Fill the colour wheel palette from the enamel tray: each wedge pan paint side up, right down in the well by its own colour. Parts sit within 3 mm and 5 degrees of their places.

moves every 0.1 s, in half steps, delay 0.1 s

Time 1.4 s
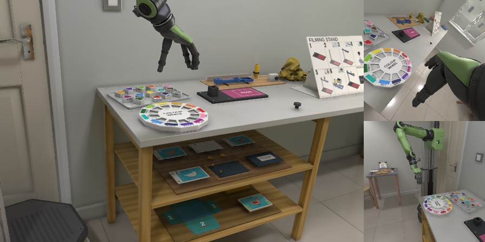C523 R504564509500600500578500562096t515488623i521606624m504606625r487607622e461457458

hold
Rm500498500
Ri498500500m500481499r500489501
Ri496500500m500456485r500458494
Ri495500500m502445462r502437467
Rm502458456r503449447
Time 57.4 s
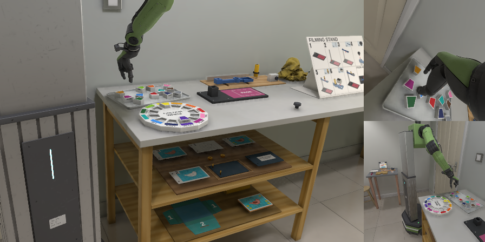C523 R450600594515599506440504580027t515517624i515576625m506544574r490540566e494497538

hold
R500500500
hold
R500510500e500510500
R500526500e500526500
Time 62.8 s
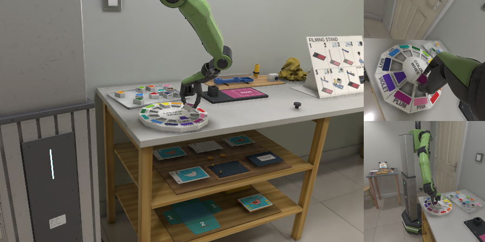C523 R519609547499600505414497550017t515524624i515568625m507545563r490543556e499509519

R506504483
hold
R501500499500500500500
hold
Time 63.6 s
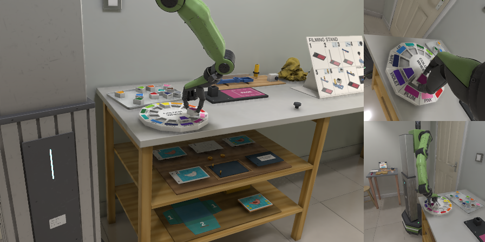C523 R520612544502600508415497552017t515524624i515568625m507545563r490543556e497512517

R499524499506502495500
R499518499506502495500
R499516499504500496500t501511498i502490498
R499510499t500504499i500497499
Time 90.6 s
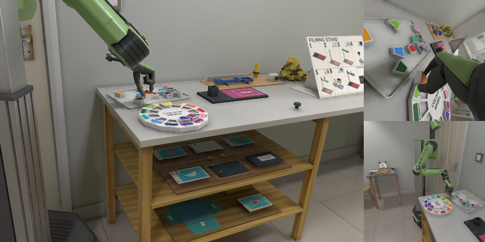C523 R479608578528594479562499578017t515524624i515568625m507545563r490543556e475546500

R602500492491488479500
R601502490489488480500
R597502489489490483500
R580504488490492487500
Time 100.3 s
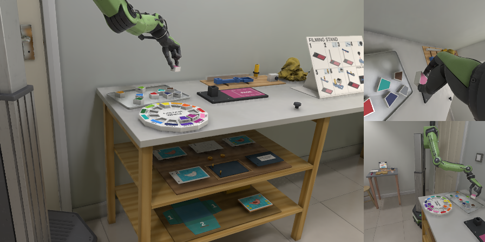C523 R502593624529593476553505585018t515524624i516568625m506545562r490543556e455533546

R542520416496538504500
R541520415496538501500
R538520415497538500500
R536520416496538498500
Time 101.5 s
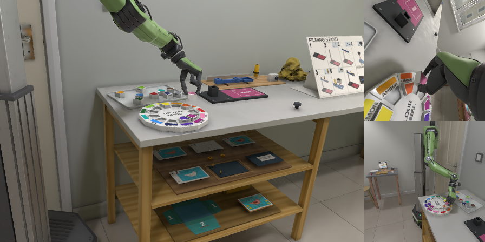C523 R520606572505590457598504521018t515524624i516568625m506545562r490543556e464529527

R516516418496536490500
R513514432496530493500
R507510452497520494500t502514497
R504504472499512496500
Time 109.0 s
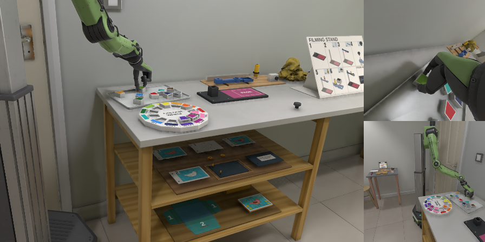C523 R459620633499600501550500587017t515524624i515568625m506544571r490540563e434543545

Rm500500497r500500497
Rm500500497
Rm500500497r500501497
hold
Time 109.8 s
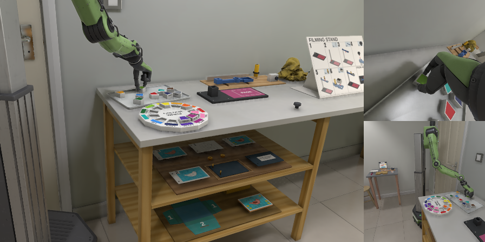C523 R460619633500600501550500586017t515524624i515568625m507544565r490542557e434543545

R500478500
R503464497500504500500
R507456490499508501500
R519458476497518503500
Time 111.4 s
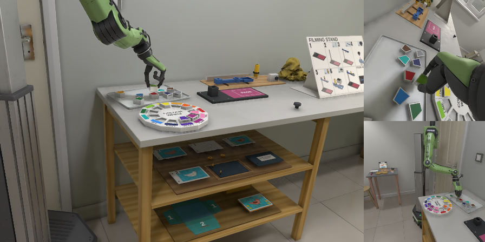C523 R479607599488599500596512523017t515524624i515568625m507545563r490543556e450539521

R517500445496538498500
R516500447497538497500
R516502447497536497500
R514502445496536496500
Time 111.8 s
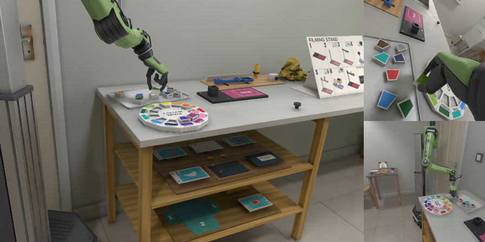C523 R482608588490599501599510496017t515524624i515568625m507545563r490543556e452537517

R511500445497536494500
R510500447497536494500
R509500448496536493500
R506502448496536493500
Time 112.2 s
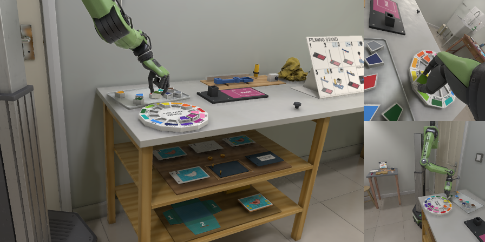C523 R485608576494600501595506470017t515524624i515568625m507545563r490543556e453536513

R506506448497534491500
R504508458499528493500
R502506468497522494500
R501504480497514497500
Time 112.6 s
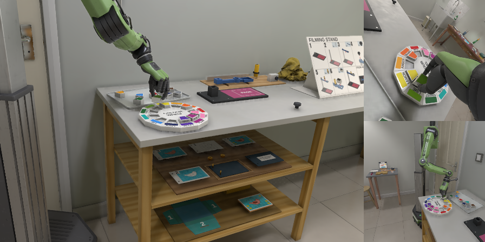C523 R486609567500600500586500449017t515524624i515568625m507545563r490543556e453536511

R500504492
hold
R499500499500500500500
hold
hold
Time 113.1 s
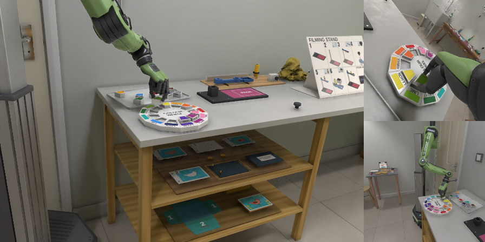C523 R486610566500600500585500448017t515524624i515568625m507545563r490543556e453536510

R499512501501502501500
R499524501
R500528500503502503500
R500522500
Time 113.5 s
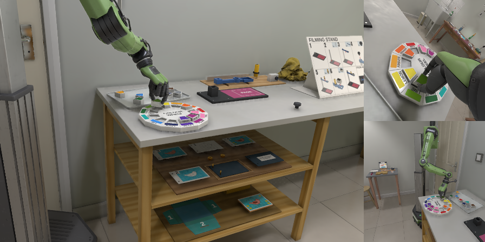C523 R486614566498600501585502447017t515524624i515568625m507545563r490543556e452537511

R500518500500500503500
R500516500t501511497i501491498
R500510500501500501500t500504499i500497499
R500506500t500499500i500501500
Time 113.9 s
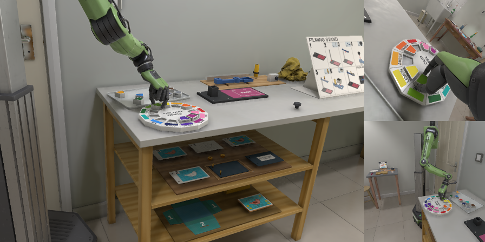C523 R486617566497600501584503447018t515524624i515569625m507545563r490543556e451538513

Rt500497500i500502500
Rt500496500i500503500
Rt500496500i500504500
Rt500496500i500504500m500499505r500499504
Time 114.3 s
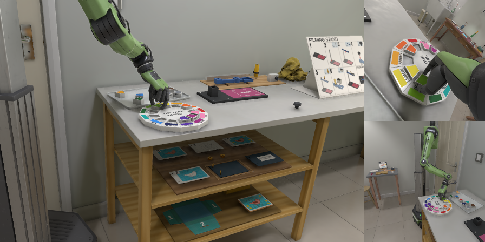C523 R486617566497600502584503447024t515519624i515573625m507545563r490543556e451538513

Ri500503500m500500506r500499505
R500496500i500502500m500500506r500499505
R500486500499500499500m500500506r500499506
R496476498500500497500m500499505r500499505
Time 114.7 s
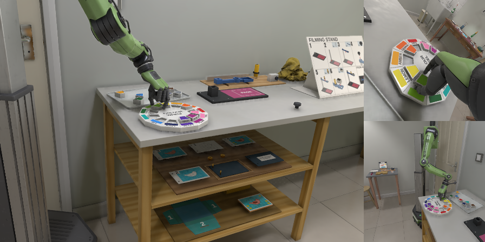C523 R486616566497600501585503447027t515517624i515576625m507544570r490541562e451537512

R483468494502504496500i500501500r500499504
R469466488504510496500
R444476470510518496500r500500501
R419486455516526499500m500500501
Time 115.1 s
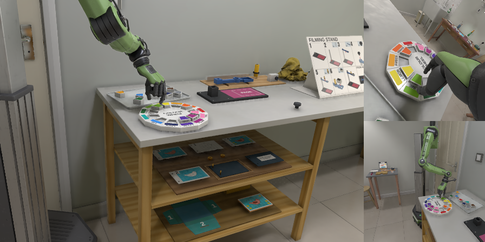C523 R480610563501600505581503441027t515517624i515576625m507543574r490540566e451536506

R408494446518530502500
R410496445520530503500
R412498445518530505500
R417498447518530508500
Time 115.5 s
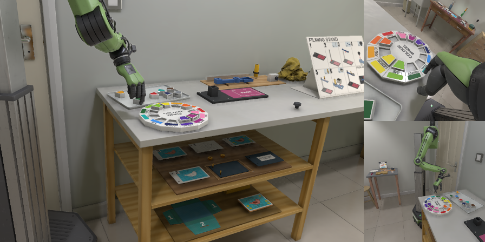C523 R461608552501598519565514426027t515517624i515576625m507543574r490540566e443535492

R418496448518530508500
R424494448518530508500
R438494457515524508500
R454496469511516506500
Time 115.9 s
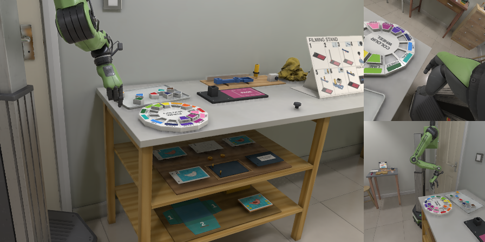C523 R446607542501595531548527416027t515517624i515576625m507543574r490540566e434532479

R472498482504510504500
R487500493503506503500
R494500497
hold
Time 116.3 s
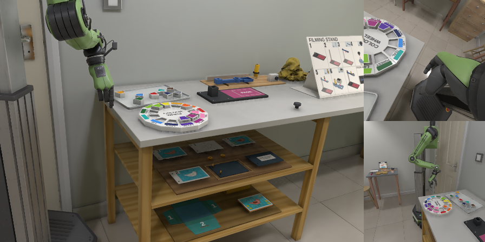C523 R442607539501594534543530415027t515517624i515576625m507543574r490540566e432531476

hold
hold
B500500501
B500500507
B500500517
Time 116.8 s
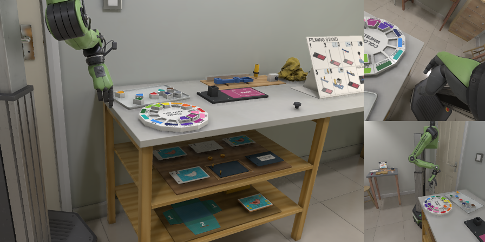C523 R442606539501594534543530415027t515517624i515576625m507543574r490540566e432531476

B500500529
B500500540
R500500503 B500500551
B500500560
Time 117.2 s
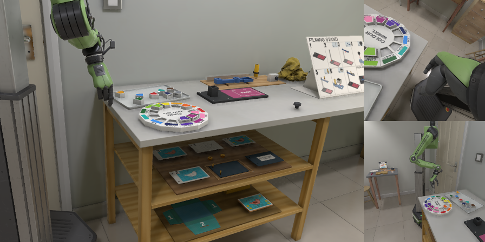C523 R439607546498594534551530419027t515517624i515576625m507543574r490540566e435531484

B500500567
B500500572
B500500577
B500500580
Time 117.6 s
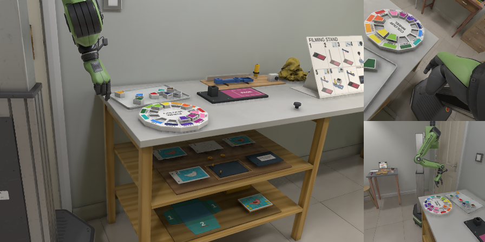C523 R430607560491594533566530431027t515517624i515576625m507543574r490540566e439531499

B500500580
B500500578
B500500575
B500500571
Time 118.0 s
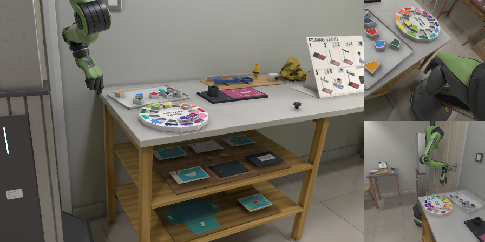C523 R416607574484594530580530448027t515517624i515576625m507543574r490540566e439531516

B500500564
B500500555
B500500545
B500500535
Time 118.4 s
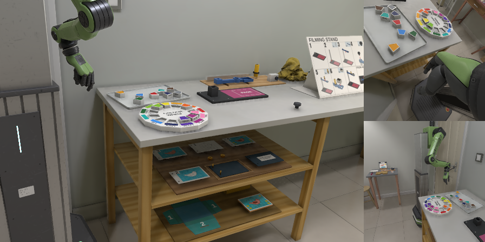C523 R402607583478594526589530465027t515517624i515576625m507543574r490540566e437531529

B500500523
B500500511
R501500499 B496500503
B485500500
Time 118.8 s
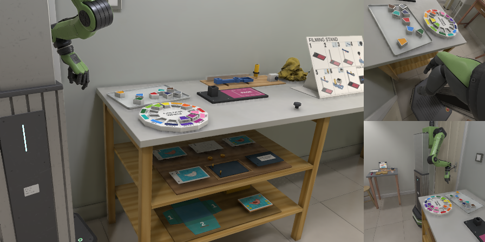C523 R399607584477594525590530469027t515517624i515576625m507543574r490540566e436531532

B472500499
B459500499
B449500499
B441500499
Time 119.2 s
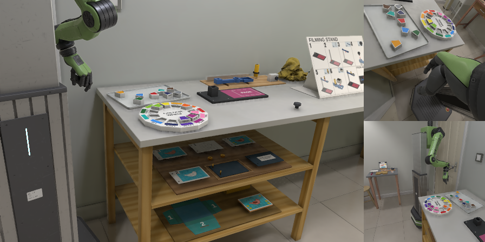C523 R410607572477594525590530469027t515517624i515576625m507543574r490540566e447531520

B437500500
B436500500
B437500500
B442500500
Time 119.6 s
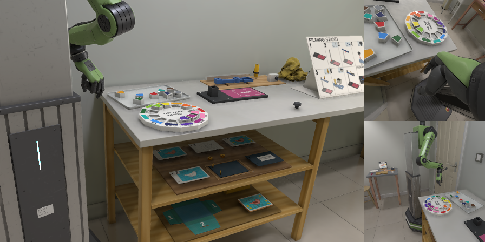C523 R425607554477594525590530469027t515517624i515576625m507543574r490540566e464531499

B450500500
B460500500
B472500500
B486500500
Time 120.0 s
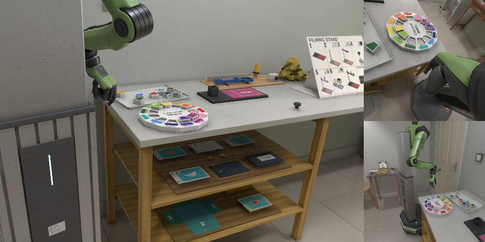C523 R439606539477594525590531469027t515517624i515576625m507543574r490540566e476531486

B496500493
B500500478
R499500501 B501500461
B500500452
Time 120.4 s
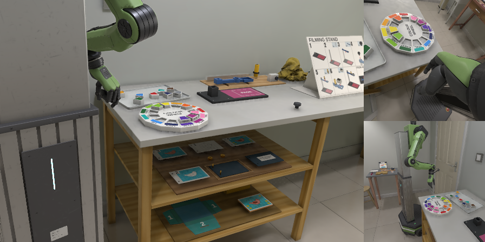C523 R443607536478594526589530465027t515517624i515576625m507543574r490540566e478531481

B500500456
B500500471
hold
hold
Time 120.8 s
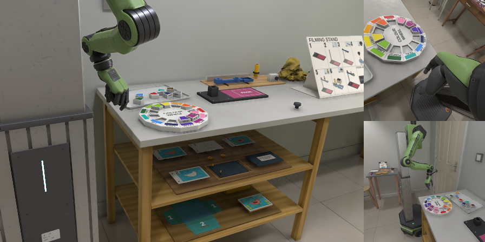C523 R451607531481594528584531456027t515517624i515576625m507543574r490540566e479531474

hold
R500500500
hold
hold
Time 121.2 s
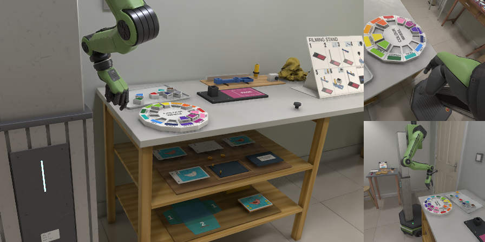C523 R450607532481594528585530456027t515517624i515576625m507543574r490540566e479531474

hold
R504504524499500496500
R508510550497500489500
R513510575496498484500
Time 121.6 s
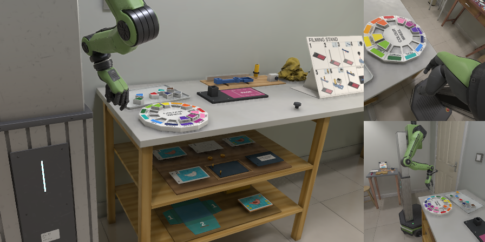C523 R451607535483595528585528456027t515517624i515576625m507543574r490540566e478533479

R517506594496498482500
R517502600495500480500
R517500602493500481500
R518502601491500484500
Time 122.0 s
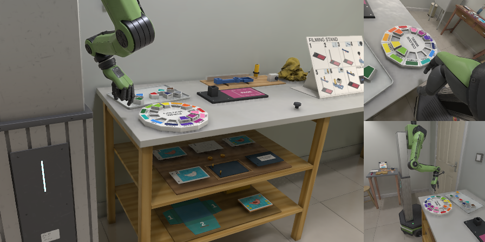C523 R455609557496597523589514456027t515517624i515576625m507543574r490540566e472540497

R521504601489502486500
R521504598489504488500
R521502595489504491500
R523502586489504494500
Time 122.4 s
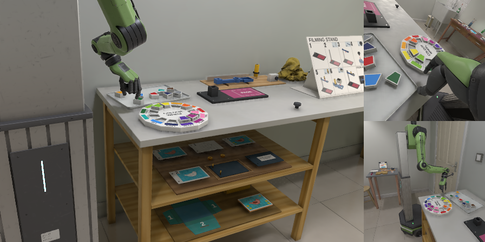C523 R459610577506599515588502453027t515517624i515576625m507543574r490540566e463541518

R522504573489504497500
R518508551493502498500
R512510530494502500500
R507510513
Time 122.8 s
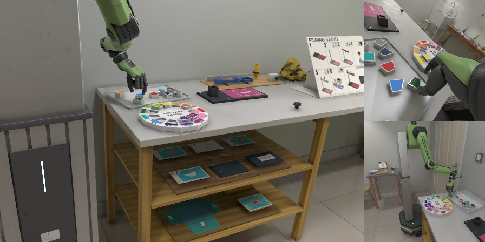C523 R463612589507599508587498451027t515517624i515576625m507543574r490540566e457539531

R504504504
hold
R500500500500500500500
hold
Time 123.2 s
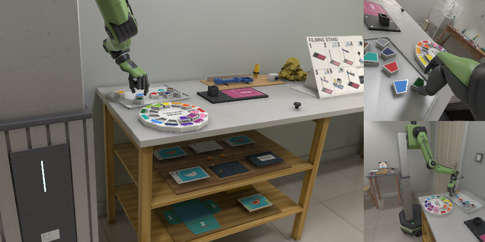C523 R463612590507599508587497451027t515517624i515576625m507543574r490540566e456539532

hold
R500514500499500501500
R500526497500502503500
R499530499500502503500
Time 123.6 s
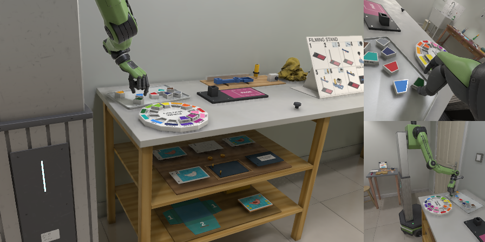C523 R463614590506600507587498451027t515517624i515576625m507543574r490540566e455539533

R500524500500500503500
R501518501
R500512500501500501500t500504500i500497500
Rt500511500i500489500
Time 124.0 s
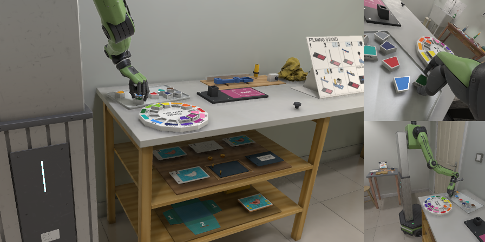C523 R463619590505600507587499451027t515517624i515576625m507543574r490540566e453539534

Rt500504500i500497500m500500499
R500500500i500499500m500501500
Rt500501500i500498500
Rt501508499i501491499m500500498r500500498
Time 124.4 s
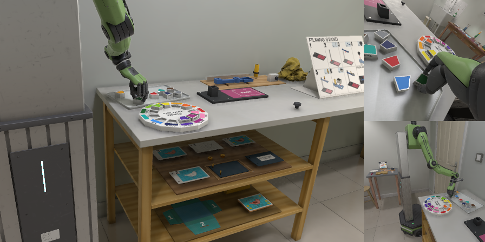C523 R463620590504600508587500451020t515522624i515572625m507544574r490540566e453539534

Rt501513497i501486497m500500497r500500497
Rt501513497i502487497m500500497
Rt501514497i502486497m500500497r500500497
Rm500500497r500500497
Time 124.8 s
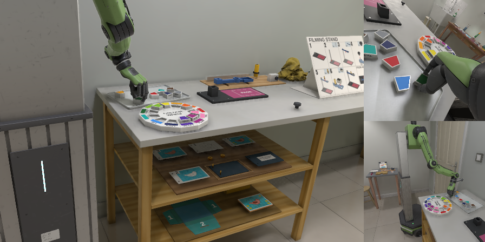C523 R463620590504600508587500451017t515524624i515569625m507544571r490540563e453539534

R499490499m500500497
R499478499500500497500t501514497m500500497r500501497
R501466499499498496500
R503460497500496494500m500500497r500501497
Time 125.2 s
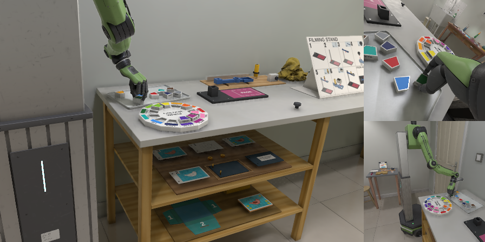C523 R463617589506600508587499451017t515524624i516569625m507544567r490541559e455539533

R509458486502490496500
R519464471502484496500m500500497r500501498
R531478449502476496500
R539490430502472496500
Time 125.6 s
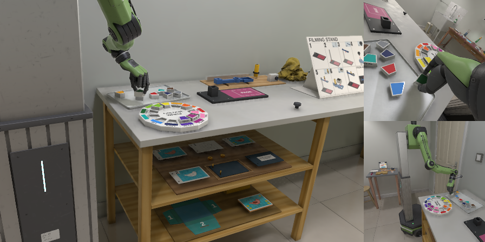C523 R466609586508599509591496459017t515524624i516569625m507544564r490542557e465539524

R540498421501470499500m500501499r500501499
R542500419500468500500
R541502418499468501500
R540502421499470501500
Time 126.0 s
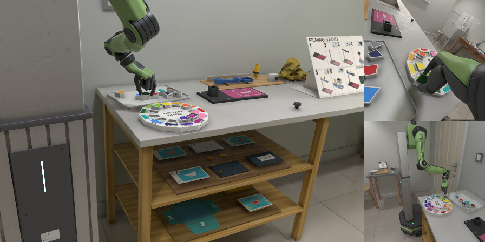C523 R475608569507599511598495481017t515524624i516569625m507545563r490543556e482533506

R534506434498478504500
R525510451498484504500
R512508472497492503500
R505506487499496501500
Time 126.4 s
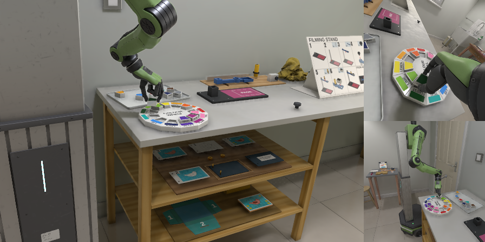C523 R482609556503599511600498496017t515524624i516569625m507545563r490543556e490526498

R502502496
R501500499
hold
hold
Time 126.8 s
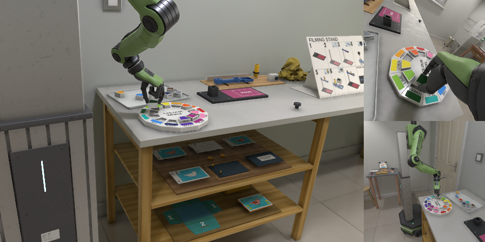C523 R482610555502599511600498497017t515524624i516569625m507545563r490543556e491526497

R499514501496502498500
R500526503493504498500
R501526501494504500500
R500522500
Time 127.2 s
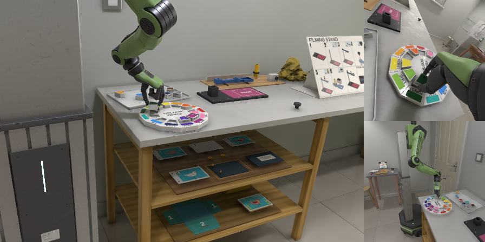C523 R482613556503600508600498495017t515524624i516569625m507545563r490543556e488529498

R500518500499500501500
R500516500499500501500t502511498i501490498
R500510500t500504499i500496499
R500506500t500499500i500501500
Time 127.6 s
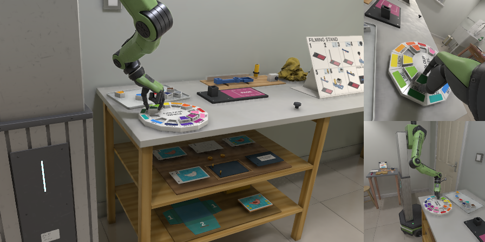C523 R483617556502600506600499495017t515524624i516569626m507545563r490543556e486530499

Rt499498500i500502500
Rt500497500i500503500
Rt500496500i500504500
Rt500495500i500505500m500499505r500498504
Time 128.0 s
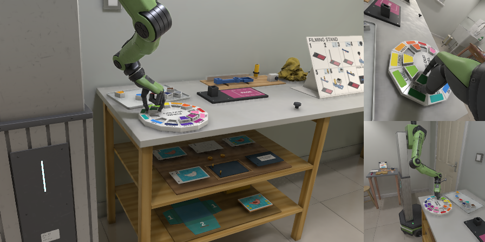C523 R483618556501600506600499495021t515522624i515572626m507545563r490543556e486530499

Rm500498507r500499505
Rm500498508r500499506
R500498500m500500506r500499506
R500486500501500499500m500501504
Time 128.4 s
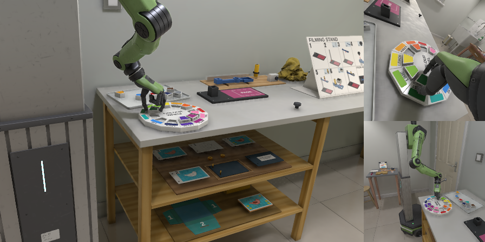C523 R483617556501600506600499495027t515518624i515576626m507543571r490542561e486530499

R497474503503498497500r500499503
R497468520503492497500
R496466542504486499500m499500501r500500501
R494476572503476500500r500500501
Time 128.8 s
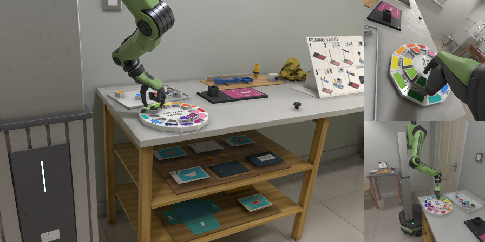C523 R482612558503600508600498498028t515517624i515576626m507544573r490540565e489528501

R493488595501470501500m500500501
R493496606501466501500
R493498609501466501500
R493498606501466501500
